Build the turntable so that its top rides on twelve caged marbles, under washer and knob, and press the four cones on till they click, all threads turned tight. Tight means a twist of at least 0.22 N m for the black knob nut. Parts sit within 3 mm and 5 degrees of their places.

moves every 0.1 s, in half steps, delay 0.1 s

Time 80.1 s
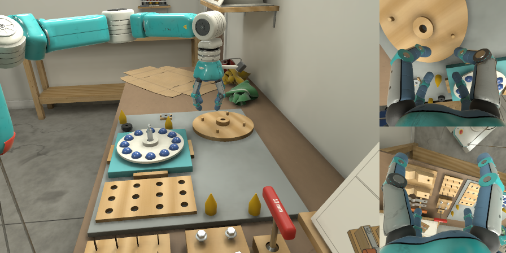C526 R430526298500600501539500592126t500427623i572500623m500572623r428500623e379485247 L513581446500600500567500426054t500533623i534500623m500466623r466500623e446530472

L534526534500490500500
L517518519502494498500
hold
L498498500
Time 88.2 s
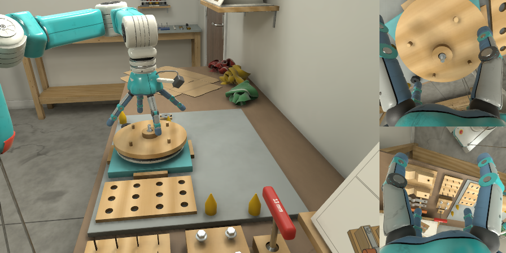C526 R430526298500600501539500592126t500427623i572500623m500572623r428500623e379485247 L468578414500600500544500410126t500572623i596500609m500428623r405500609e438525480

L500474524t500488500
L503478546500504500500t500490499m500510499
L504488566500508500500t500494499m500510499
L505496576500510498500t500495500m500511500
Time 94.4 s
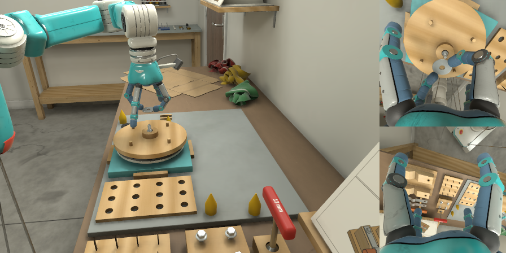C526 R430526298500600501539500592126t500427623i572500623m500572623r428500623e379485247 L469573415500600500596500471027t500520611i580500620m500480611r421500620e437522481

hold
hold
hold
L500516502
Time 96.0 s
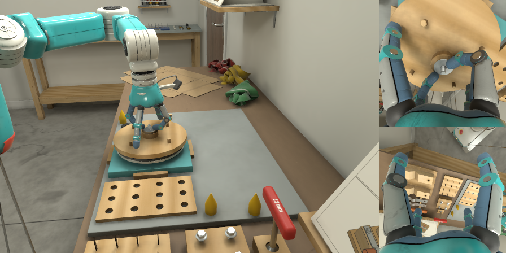C526 R430526298500600500539500592126t500427623i572500623m500572623r428500623e379485247 L468586414500600500597500475021t500516609i580500620m500482610r420500620e439528480

Lm500505498r501500500
hold
Lt500502501i505500497m500501499r496500498
Lt500507502i511500493m500496500r488500493
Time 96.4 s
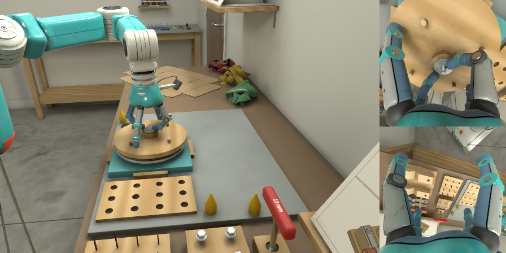C526 R429526298500600500539500592126t500427623i572500623m500572623r428500623e379485247 L468586414500600500597500474020t500516609i579500620m500482610r421500620e439528480

Lt500510502i511500493m500492501r488500492
Lt500508501i511500492m500492501r489500492
Li509500493r492500494
Lt500502500
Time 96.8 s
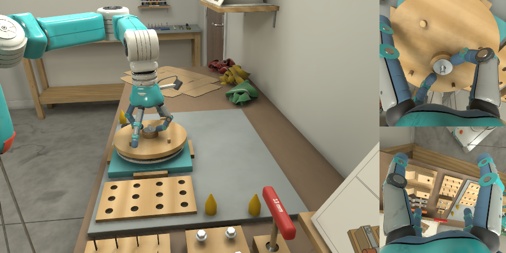C526 R430526298500600501539500592126t500427623i572500623m500572623r428500623e379485247 L469586414500600500597500475038t500526611i593500611m500474611r406500611e439528480

hold
L500494500
L498468500
L498446500
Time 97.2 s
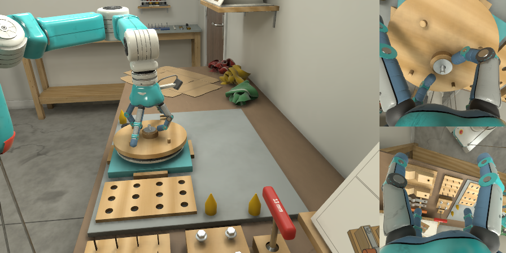C526 R430526298500600501539500592126t500427623i572500623m500572623r428500623e379485247 L469585414500600500597500475040t500527611i596500609m500473611r404500609e439528480

L498458500
hold
L500496502
hold
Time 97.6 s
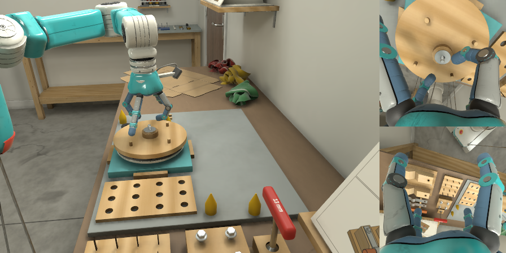C526 R430526298500600501539500592126t500427623i572500623m500572623r428500623e379485247 L469579414500600500597500475040t500527611i596500609m500473611r404500609e439525480

hold
Lt500505505i497500503m500495505r503500503
Lt500518512i490500508m500480512r510500508
Lt500535513i482500512m500469513r518500512
Lt500535507i480500512m500465507r520500512
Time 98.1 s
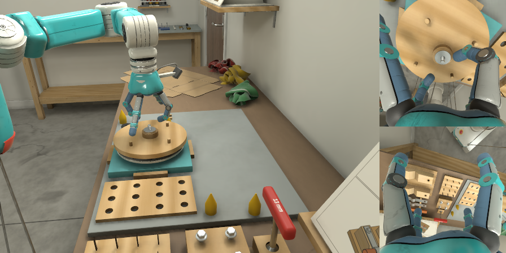C526 R430526298500600501539500592126t500427623i572500623m500572623r428500623e379485247 L469578414500600500597500475053t500533617i593500611m500467617r407500612e438525480

Lt500527500m500472500
hold
Lr503500501
hold
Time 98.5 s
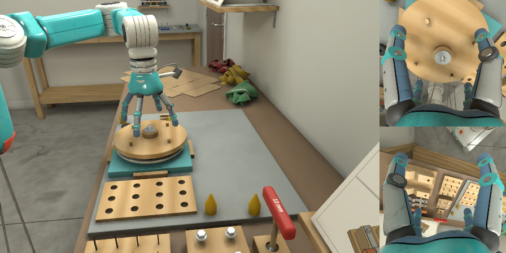C526 R430526298500600501539500592126t500427623i572500623m500572623r428500623e379485247 L469578414500600500597500475126t500571624i574500623m500430624r426500623e438525480

L498496502t500496500i495500500m500504500r505500500
L494486506t500488500i487500500m500512500r512500500
L489476511r511500500
L480478527500502500500t500491499i490500499m500510499r510500499
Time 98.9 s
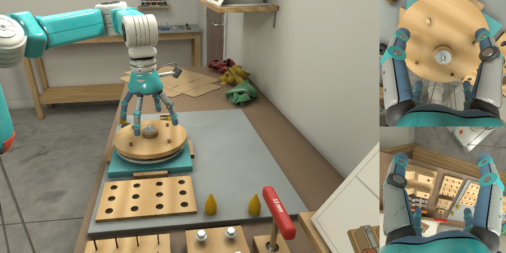C526 R430526298500600501539500592126t500427623i572500623m500572623r428500623e379485247 L468577415500600500597500474114t500564624i564500624m500436624r436500624e437523481

L471484540500504500500t500494499i489500499m500510499r510500499
L467492548500504500500t500495500i489500500m500511500r511500500
L463498552500506500500t500495500i488500500m500512500r512500500
L463502552500508500500t500494500i487500500m500512500r512500500
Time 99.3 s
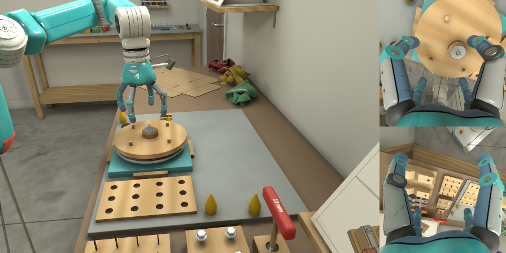C526 R430526298500600501539500592126t500427623i572500623m500572623r428500623e379485247 L463575422500600500596500472096t500556623i553500623m500447623r446500623e429516486

L463502552500508500500t500492500i488500500m500512500r512500500
L463504552500508500500t500492500i488500500m500512500r512500500
L463504552500508500500t500491500i488500500m500512500r512500500
L465506552500508500500t500492500i489500500m500511500r511500500
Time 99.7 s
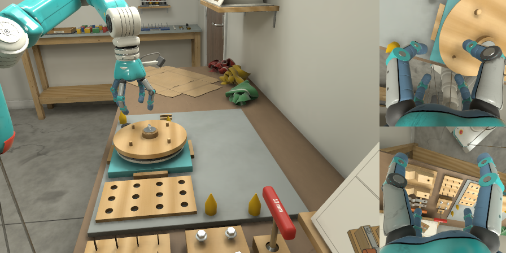C526 R430526298500600501539500592126t500427623i572500623m500572623r428500623e379485247 L455576433500600500594500467073t500548623i539500623m500461623r460500623e414499489

L465510552500508500500t500488500i495500500m500505500r505500500
L465518550500508500500t500488500i496500500m500504500r504500500
L469526544500508500500t500494500i499500500
L480536531500506500500t500498499i492500498m500508498r509500498
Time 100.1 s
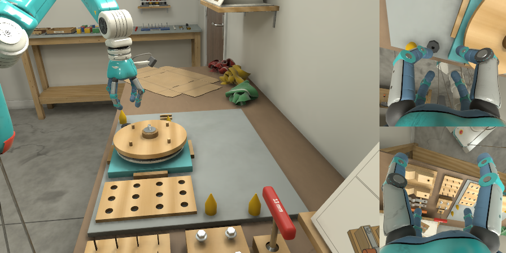C526 R430526298500600501539500592126t500427623i572500623m500572623r428500623e379485247 L448579444500600500592500461051t500535623i530500623m500470623r470500623e402487486

L489542515500504500500t500497500i499500500m500501500r501500500
L496538506t500497499i497500499m500503499r503500499
L498526502t500493499i494500498m500506498r506500498
L498512500t500499500i501500500m500499500r499500500
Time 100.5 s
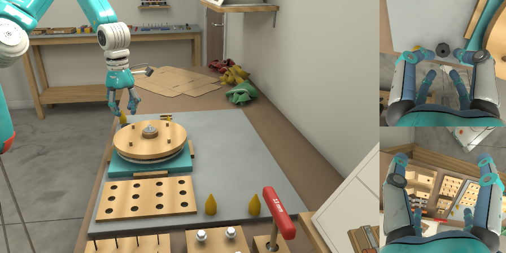C526 R430526298500600500539500592126t500427623i572500623m500572623r428500623e379485247 L445587449500600500591500458043t500530623i526500622m500474623r474500623e403487486

Lt500497499i497500499m500503499r503500499
Lt500501501i505500502m500495502r495500502
hold
L500502500r496500501
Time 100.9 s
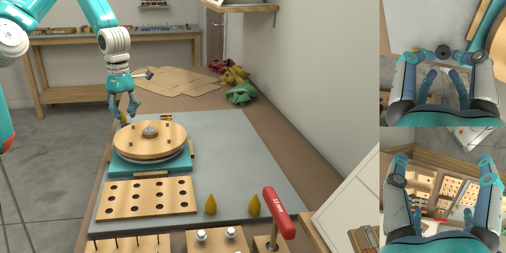C526 R430526298500600501539500592126t500427623i572500623m500572623r428500623e379485247 L445589449500600500591500458041t500528623i526500623m500474623r474500623e404488486

L500520500
L502540500m500499500
L502548500
L500542500
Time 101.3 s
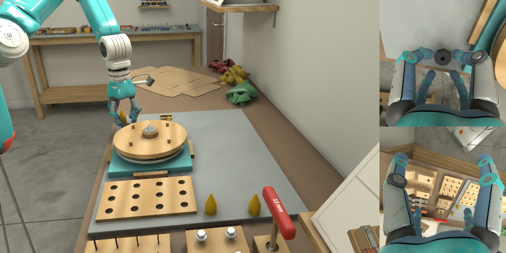C526 R430526298500600501539500592126t500427623i572500623m500572623r428500623e379485247 L445597448500600500591500458043t500528623i528500623m500472623r472500623e409494488

L498524502
L498506502
hold
hold
Lt500495500i495500500m500505500r505500500
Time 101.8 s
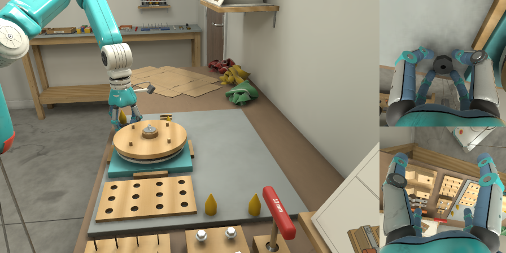C526 R430526298500600501539500592126t500427623i572500623m500572623r428500623e379485247 L445600449500600500591500458043t500528623i528500623m500472623r472500623e410496489

hold
Lt500495500i494500500m500505500r505500500
Lt500495500i495500500m500505500r505500500
Lt500496499i494500498m500506498r505500498
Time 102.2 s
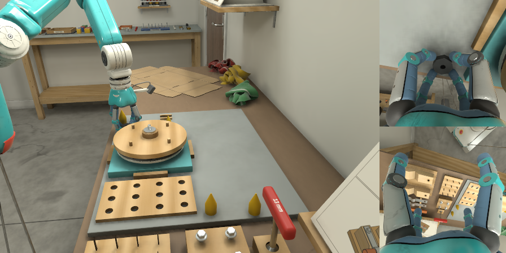C526 R430526298500600501539500592126t500427623i572500623m500572623r428500623e379485247 L445600448500600500591500458033t500523623i523500623m500477623r477500623e410496489

Lt500492497i488500495m500512495r511500496
Lt500489495i484500492m500517492r516500493
Lm500516493
L500492500m500515493r515500493
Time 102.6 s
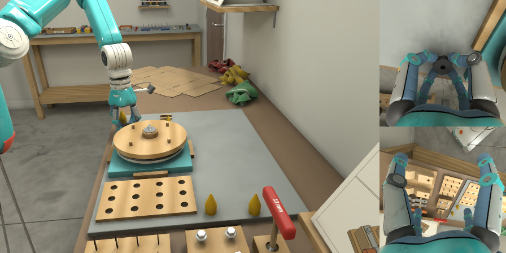C526 R430526298500600501539500592126t500427623i572500623m500572623r428500623e379485247 L445600448500600500591500458028t500521623i521500622m500479623r479500623e410496489

L500478500t500490495
L498464500500496500500
L498452500500490500500
L505446492500482500500e474480496
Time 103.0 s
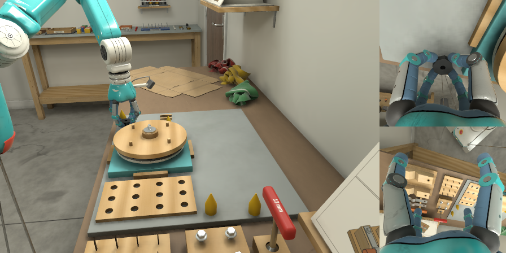C526 R430526298500600500539500592126t500427623i572500623m500572623r428500623e379485247 L445593448500600500592500461028t500521622i520500622m500479622r479500622e407491487

L513446481500476502500
L520452471500472502500
L525460461500470500500
L529466456500468500500
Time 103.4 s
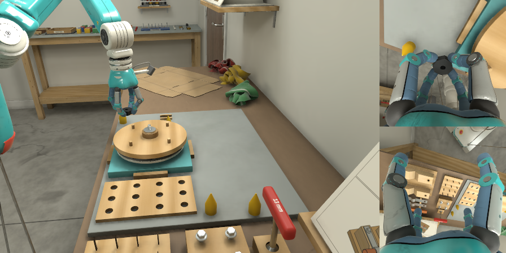C526 R430526298500600500539500592126t500427623i572500623m500572623r428500623e379485247 L448584444500600500598500478028t500521622i520500622m500479622r479500622e405491487

L531470456500466500500
L531474454498464500500
L531474454498462500500
L529474454500464500500
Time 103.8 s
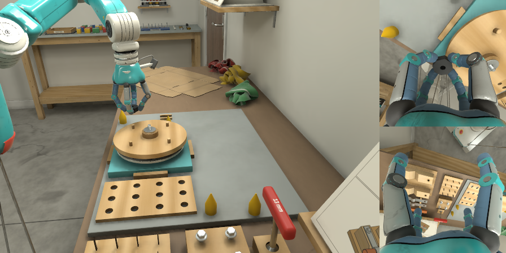C526 R430526298500600500539500592126t500427623i572500623m500572623r428500623e379485247 L455578434500600500600500504028t500521622i520500622m500479622r479500622e413499489

L529474454500464500500
L531474454500464500500
L531474454500466500500
L529478454500468500500
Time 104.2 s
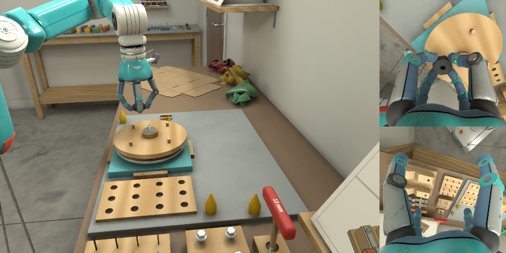C526 R430526298500600500539500592126t500427623i572500623m500572623r428500623e379485247 L463572422500600500594500533028t500521622i520500622m500479622r479500622e429515486

L527480458500470500500
L522486467500472500500
L516492477500474498500
L509496485500482498500
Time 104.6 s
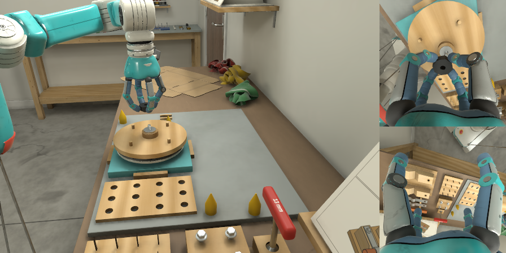C526 R430526298500600501539500592126t500427623i572500623m500572623r428500623e379485247 L468570415500600500586500550028t500521622i520500622m500479622r479500622e436521481

hold
hold
L498498502500500500500
hold
L498508502
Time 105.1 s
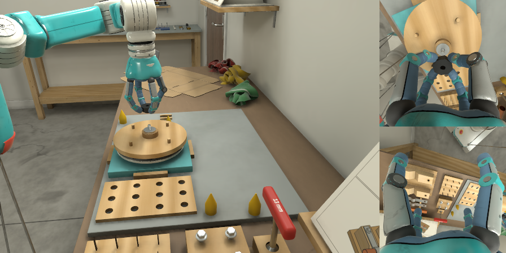C526 R430526298500600500539500592126t500427623i572500623m500572623r428500623e379485247 L469570414500600500583500555028t500521622i520500622m500479622r479500622e439523480

L498524502
L498534502
L498534500
L498528500
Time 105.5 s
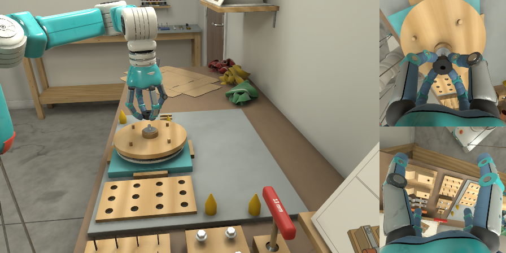C526 R430526298500600501539500592126t500427623i572500623m500572623r428500623e379485247 L469575414500600500583500555028t500521622i520500622m500479622r479500622e438524480

L498520502
L498512502
L498510500
L498508500
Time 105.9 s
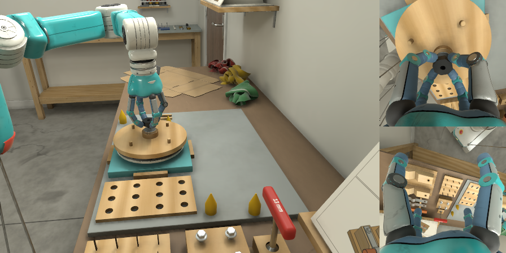C526 R430526298500600501539500592126t500427623i572500623m500572623r428500623e379485247 L469580414500600500583500555028t500521622i520500622m500479622r479500622e438527480

hold
hold
L498500502500544500500
L498500502500586500500
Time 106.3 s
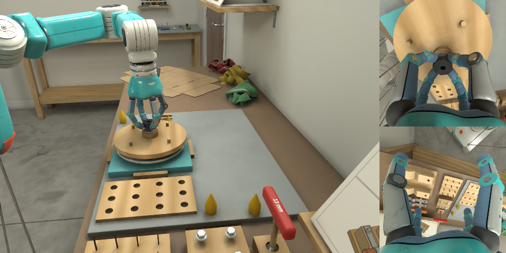C526 R430526298500600501539500592126t500427623i572500623m500572623r428500623e379485247 L469581414500600500585500552028t500521622i520500622m500479622r479500622e438527480

L498500502500604500500
L498500502500606500500e500498498
L498500502502606500500
L498498502502606500500
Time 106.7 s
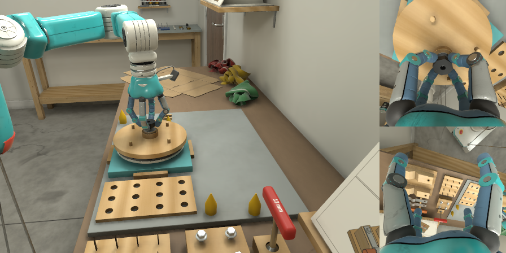C526 R430526298500600501539500592126t500427623i572500623m500572623r428500623e379485247 L469581414500600500598500479028t500521622i520500622m500479622r479500622e438527480

L498498502500606502500
L498500502500606502500
L498500502500604500500
L498498502500606500500i486501494r515501493
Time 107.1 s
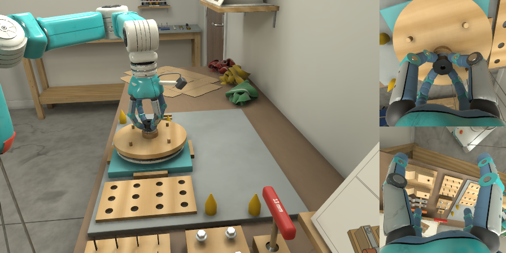C526 R430526298500600501539500592126t500427623i572500623m500572623r428500623e379485247 L469581414500600500554500416028t500521622i520500622m500480622r479500622e438527480

L498498502500606500500
L498500502500604500500
L498498502500606500500
L498498502500604500500
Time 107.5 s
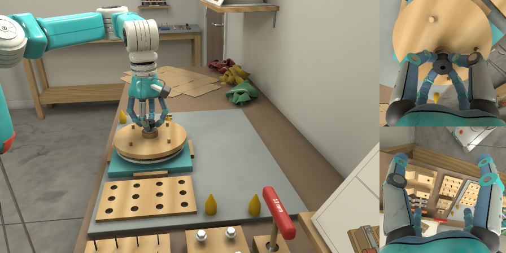C526 R430526298500600501539500592126t500427623i572500623m500572623r428500623e379485247 L469581414500600500470500405028t500521622i521500622m500480622r479500622e438528480

L498498502500606500500e498492500
L498498502500606498500
L498498502500606498500
L498498502500606500500
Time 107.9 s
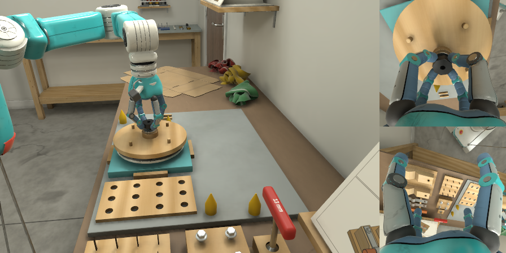C526 R430526298500600501539500592126t500427623i572500623m500572623r428500623e379485247 L469581414500600500416500446028t500521622i521500622m500479622r479500622e438527480

L498498502502604500500
L498498502502606500500
L498498502500606500500
L498498502500604500500
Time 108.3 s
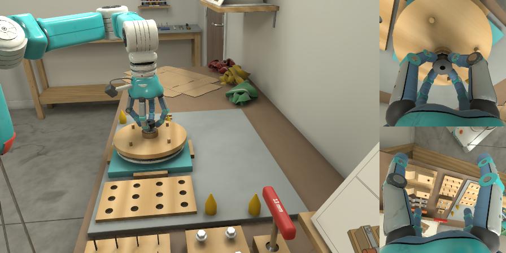C526 R430526298500600501539500592126t500427623i572500623m500572623r428500623e379485247 L469581414500600500402500521028t500521622i521500622m500479622r479500622e438527480

L498498502500606500500
L498498502500598500500
L498498502500560500500
L498498502500522500500
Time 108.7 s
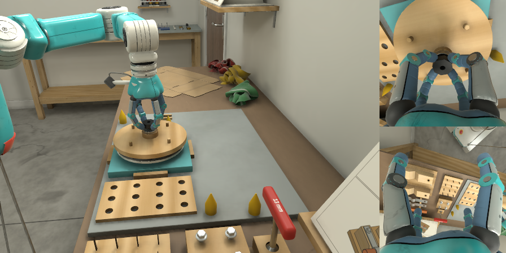C526 R430526298500600501539500592126t500427623i572500623m500572623r428500623e379485247 L469581414500600500443500582028t500520622i521500622m500479622r479500622e438528480

hold
hold
Lt500493497i489501496m500512495r511501495
L498500502500496500500t500498499i496500499m500504499r504500499
L498500502500484500500t500501500i501500500m500499500r499500500
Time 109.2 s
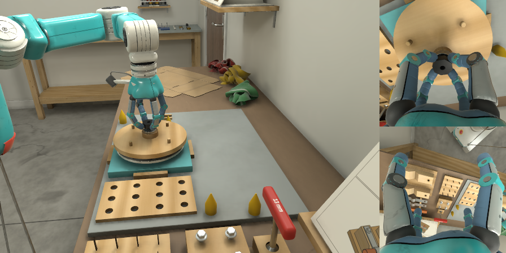C526 R430526298500600501539500592126t500427623i572500623m500572623r428500623e379485247 L469581414500600500444500583029t500521622i521500623m500479623r479500622e438528480

L498500502500466500500t500502500i502500500m500498500r498500500
L498500502500434500500t500503500i503500500m500498500r498500500
L498498500500406500500
L500498500500396500500t500501500r499500500
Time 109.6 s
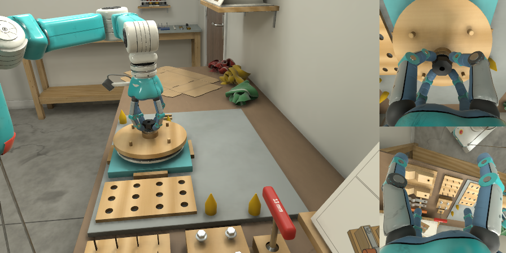C526 R430526298500600501539500592126t500427623i572500623m500572623r428500623e379485247 L468581414499600500413500549035t500524622i524500623m500476623r477500623e438528480

L500498500500394498500
L498498500500394498500i501500500m500499500r499500500
L498496500500392500500t500501500r499500500
L498496500500392500500i501500500r498500500
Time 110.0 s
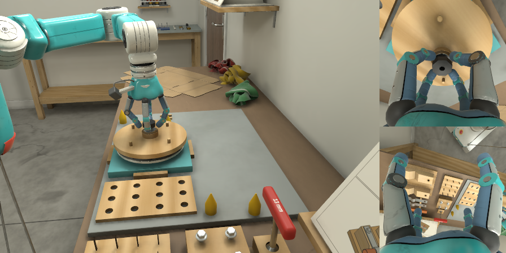C526 R430526298500600501539500592126t500427623i572500623m500572623r428500623e379485247 L468581414500600500404500473035t500524622i525500623m500475623r476500623e438528480

L500496500500394500500t500502501i501500500m500499500e500494500
L500498500498394500500m500499500
L498498502500394500500
L498498502500394500500
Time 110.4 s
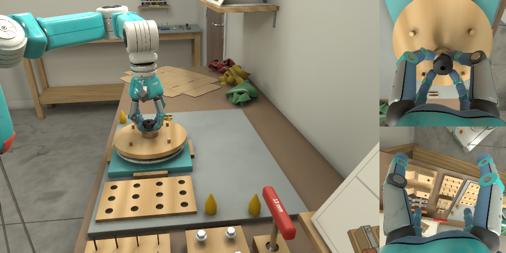C526 R430526298500600501539500592126t500427623i572500623m500572623r428500623e379485247 L469581414500600500452500412038t500526623i526500623m500474623r474500623e438527480

L498496500500394500500
L498498500500392500500
L498498500500392500500
L498498500500394498500
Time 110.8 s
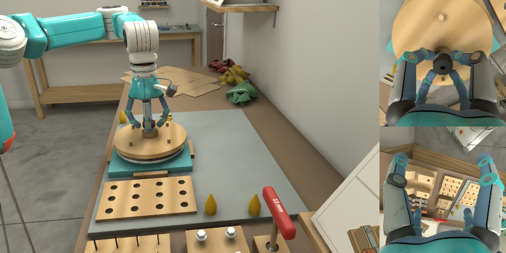C526 R430526298500600501539500592126t500427623i572500623m500572623r428500623e379485247 L468581414499600500520500402038t500526623i526500623m500474623r474500623e438527480

L498496500500394498500
L498496502500394500500
L500498502500394500500
L500498502500392500500
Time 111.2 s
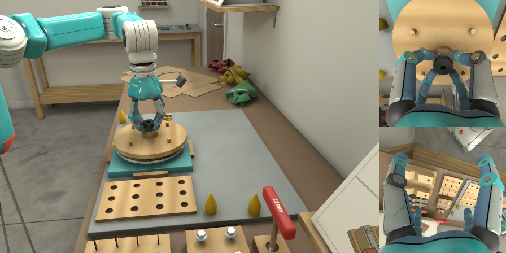C526 R430526298500600501539500592126t500427623i572500623m500572623r428500623e379485247 L468581414500600500583500445038t500526623i526500623m500474623r474500623e438527480

L498498500500392500500e500490498
L498498500500394500500
L498496500500392500500
L500496500500394500500
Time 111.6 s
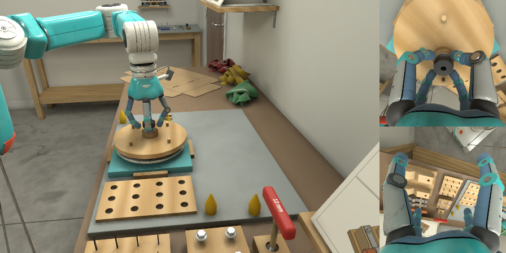C526 R430526298500600501539500592126t500427623i572500623m500572623r428500623e379485247 L468581414499600500595500531038t500526623i526500623m500474623r474500623e438526480

L500498502500394500500
L498498500500394498500
L498498500500392498500
L500498500500394500500
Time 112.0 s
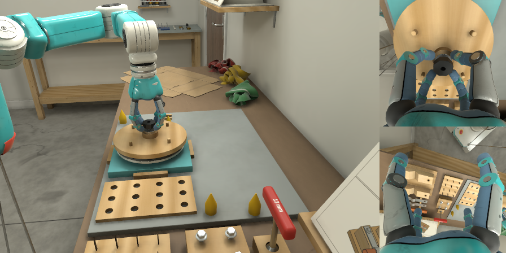C526 R430526298500600501539500592126t500427623i572500623m500572623r428500623e379485247 L468581414500600500553500585038t500526623i526500623m500474623r474500623e438526480

L500498502498400500500
L498496502500438500500
L498496500500478500500
hold
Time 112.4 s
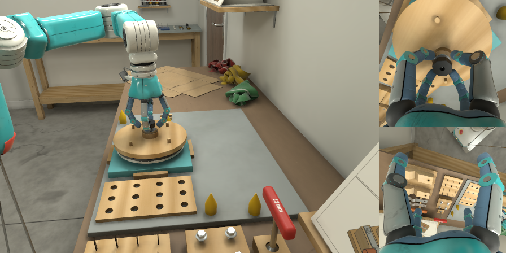C526 R430526298500600500539500592126t500427623i572500623m500572623r428500623e379485247 L468581414500600500499500600038t500526623i526500623m500474623r474500623e438526480

hold
Lt500496500i496500500m500504500r503500501
Lt500495500i495500500m500505500r504500501
Lt500495500m500505500r504500500
Lt500498499i497500499m500503499r503500499
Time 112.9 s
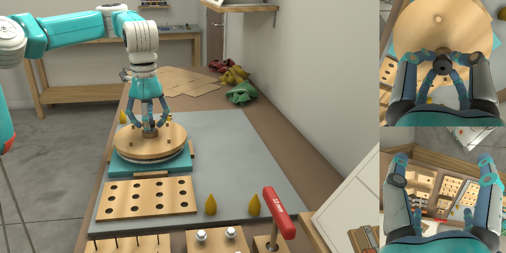C526 R430526298500600501539500592126t500427623i572500623m500572623r428500623e379485247 L469581414500600500498500600033t500523623i523500623m500477623r476500623e438526480

L498498502t500494497i491500496m500509496r509500496
Lt500490495i486500493m500515493r514500493
L498498502500508500500t500491496i487500494m500514494r513500494
L498496502500546500500t500494497i490500496m500511495r509500496
L498496502500586500500t500494498m500511496
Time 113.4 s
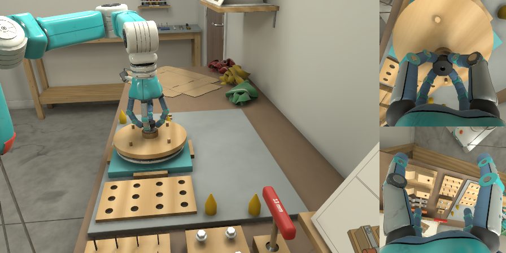C526 R430526298500600501539500592126t500427623i572500623m500572623r428500623e379485247 L469581414500600500512500599029t500521622i521500622m500478623r479500622e438526480

L498496500500604500500m500512495r510500496
L498496500500608500500t500492497i488500495m500513494r512500495
L498496502500610500500t500493497i490500496m500511495r510500496
L498496502500608498500i491500497m500510496
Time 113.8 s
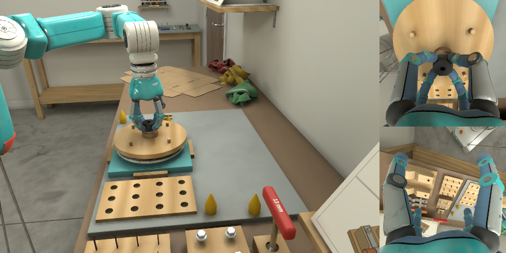C526 R430526298500600501539500592126t500427623i572500623m500572623r428500623e379485247 L469581414499600500573501568028t500521622i521500622m500479622r479500622e438527480

L498496500500608498500i490500496m500511495
L498496502500610500500i491500497m500510496
L498496502500610500500
L498496500500608500500i490500496m500511495
